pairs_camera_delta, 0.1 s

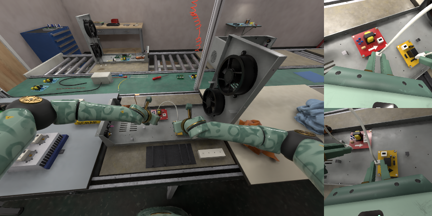R 92 87 602, -18 7 98, 97 -18 19, 15. L -32 57 650, 38 13 91, 83 39 -40, 15. Base. Head -2 45. Camera 1378, 0 -71 -71

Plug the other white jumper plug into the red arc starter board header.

R: position x=+12 y=-4 z=+15 rotation rx=+1.0 ry=+6.2 rz=+6.1 grip=-15 | L: position x=+0 y=-4 z=+1 rotation rx=+1.4 ry=-1.0 rz=-2.2 grip=-15 | base forward=+0 left=+0 turn_left=+0.0
